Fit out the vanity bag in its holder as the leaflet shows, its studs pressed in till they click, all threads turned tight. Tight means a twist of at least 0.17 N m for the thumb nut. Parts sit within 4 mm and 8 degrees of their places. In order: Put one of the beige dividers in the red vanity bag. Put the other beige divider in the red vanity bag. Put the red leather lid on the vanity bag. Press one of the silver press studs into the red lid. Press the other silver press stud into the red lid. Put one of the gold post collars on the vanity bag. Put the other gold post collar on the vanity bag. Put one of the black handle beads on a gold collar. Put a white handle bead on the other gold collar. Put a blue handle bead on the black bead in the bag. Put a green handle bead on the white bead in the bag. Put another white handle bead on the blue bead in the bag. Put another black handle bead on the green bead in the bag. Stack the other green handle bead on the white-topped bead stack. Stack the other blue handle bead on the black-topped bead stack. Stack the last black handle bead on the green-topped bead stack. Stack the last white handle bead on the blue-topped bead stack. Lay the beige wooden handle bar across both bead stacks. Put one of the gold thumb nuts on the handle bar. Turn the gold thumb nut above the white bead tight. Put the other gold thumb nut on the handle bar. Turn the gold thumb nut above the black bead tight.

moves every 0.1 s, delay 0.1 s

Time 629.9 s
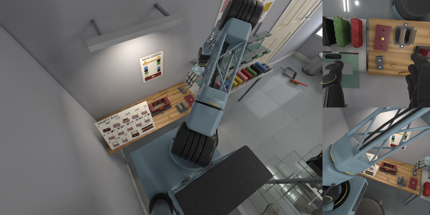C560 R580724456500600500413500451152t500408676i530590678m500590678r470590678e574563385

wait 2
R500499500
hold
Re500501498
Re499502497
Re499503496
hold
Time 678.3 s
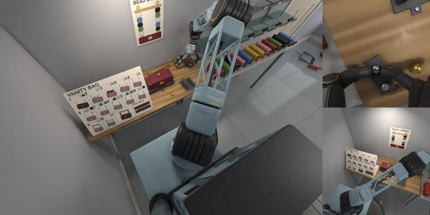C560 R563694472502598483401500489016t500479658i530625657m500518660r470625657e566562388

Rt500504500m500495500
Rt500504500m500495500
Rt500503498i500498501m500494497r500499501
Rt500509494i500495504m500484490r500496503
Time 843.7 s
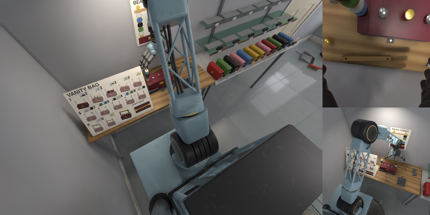C560 R495673454499600504419502441152t500380656i530618660m500619660r470619660e503530362

R514529517500489502500
R509525509500493501500
R506523506501496501500e503513514
R503521502501498501500
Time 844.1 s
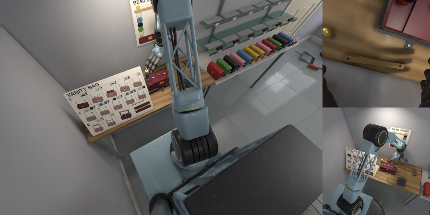C560 R500684459497600503427500431152t500380656i530618660m500619660r470619660e507537372

R501517500
R501510500
R500504500500500500500
R500500500
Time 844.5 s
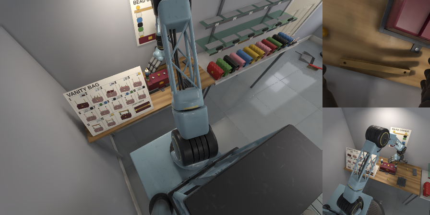C560 R500689459496600503428499431152t500380656i530618660m500619660r470619660e507540374

hold
R500501500
R500508500
R501516500
R501518500
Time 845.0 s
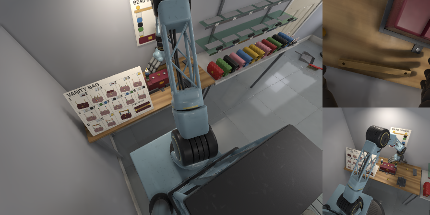C560 R500693459496600504428500431152t500380656i530618660m500619660r470619660e507541376

R501515499
R500508499
hold
hold
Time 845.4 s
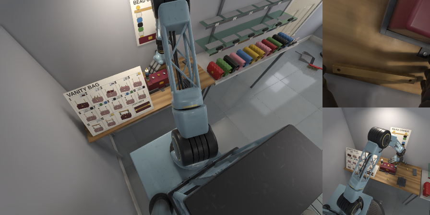C560 R501697459496600504428500431152t500380656i530618660m500619660r470619660e507543378

hold
Rt500503503i500496502m500495502r500496502
Rt500507506i500492504m500492504r500492504
Rt500510509i500489507m500489507r500489507
Rt500511510i500489508m500489508r500489508
Rt500511509i500489508m500489508r500489508
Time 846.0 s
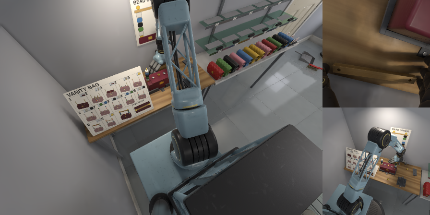C560 R501697459496600503428499431152t500388663i530610665m500608667r470609666e507543377

Rt500505504i500493505m500494504r500494504
Rt500501500i500492505m500495503r500499500
Rt500505503i500496502m500499500r500495502
Rt500509505i500495503m500498501r500493504
R500502501501500499500t500512507i500493503m500497501r500491505
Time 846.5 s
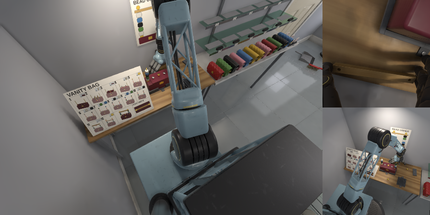C560 R501696459496600503428499431152t500390665i530608667m500602671r470608667e508543378

Rr500490505
Ri500493504r500489506
R501497501
R501490501t500509505r500488507
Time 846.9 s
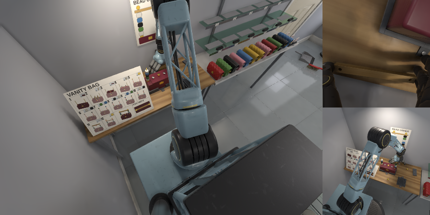C560 R500696459496600503428499431152t500393667i530607667m500600672r470608667e507543378

R502480500t500505503i500497501m500501500r500488506
R503472499500500500500t500503502i500499500r500496502
R504464498499502501500t500501501r500501499e504481483
R505459496499503502500t500502502i500499501m500499501r500502500e505479480
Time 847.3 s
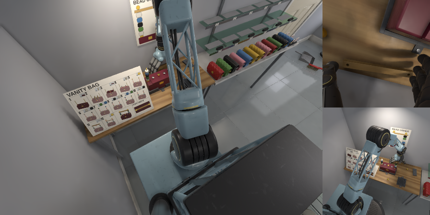C560 R501687459496600503427499431152t500399671i530602670m500600672r470598672e509537372

R503464494499503502500t500498499i500500501m500500501r500501500
R502480495t500498499i500502499m500501500r500502499
Rt500497498i500499501m500501500r500501500
Rt500498499
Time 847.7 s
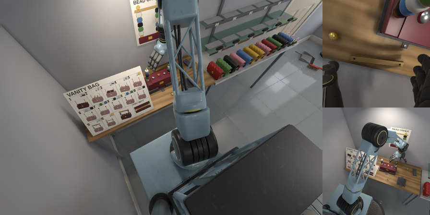C560 R502675457494600503425497434152t500399671i530602671m500601672r470600672e510532367

Rr500499501
Rt500495498i500498502m500499502r500498502
Rt500495497i500498502m500505497r500502499
Rt500495497m500506496
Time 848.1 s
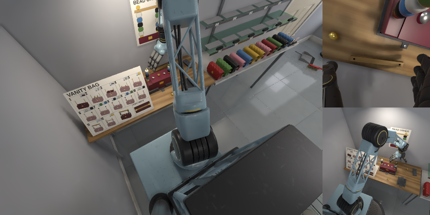C560 R503675457494600502425497434152t500395669i530601672m500601673r470601673e510532367

Ri500501500m500506497r500504498
Rt500498499m500504498
Ri500502499m500502499
Ri500502499m500504498r500502499
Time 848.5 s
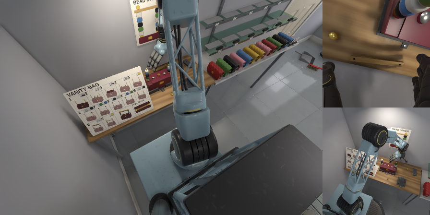C560 R503675457494600502425497434152t500391667i530602672m500609668r470605670e510532367

Ri500502499r500502499
Rm500503498r500502499
Rm500503498r500502499
Ri500501500r500502499
Rr500502499
Ri500502500r500502499
Rt500510505i500492503m500487507r500489505
R497507501500499499500t500507504i500495501m500485507r500491504
R493517503500498498500t500502501i500500499m500491504r500496501
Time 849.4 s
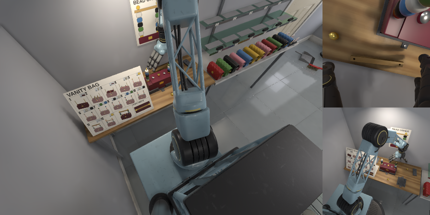C560 R503675457494600502425497434152t500393668i530603672m500612667r470607670e510532367

R491525503500498497500t500494496i500508494m500502497r500505495
R492526501500498498500t500490493i500511492m500509493r500510492
R494522500t500489491i500512491m500511492r500512492
R497517500501499499500t500488489i500513491m500513492r500513492
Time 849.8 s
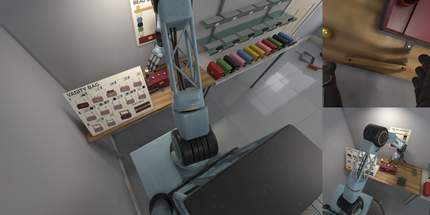C560 R499685458497600502427499431152t500391666i530607668m500607667r470607667e507538372

R500510500t500490491i500510494m500510494r500510494
R500504499i500506496
hold
hold
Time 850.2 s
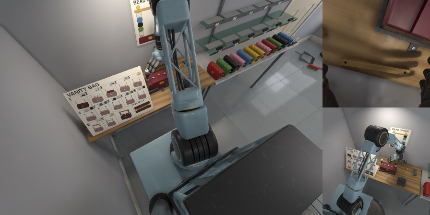C560 R499689458498600503428500431152t500381657i530618660m500618661r470618661e506539373

R500508500
R500516500
R500519500499501500500
R500515500
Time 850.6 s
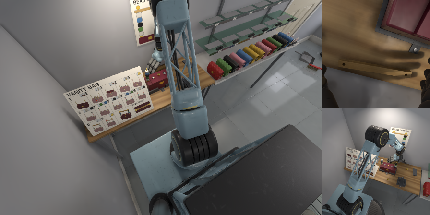C560 R499693458498600502428500431152t500380656i530618660m500618660r470618660e505542376

R500509500
hold
hold
hold
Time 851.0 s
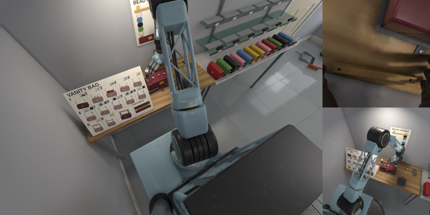C560 R499696458498600502427500432152t500380656i530618660m500618660r470618660e505544377

Rt500505505r500498502
hold
Rt500505505
Rt500505505r500498503
Rt500506505r500498503
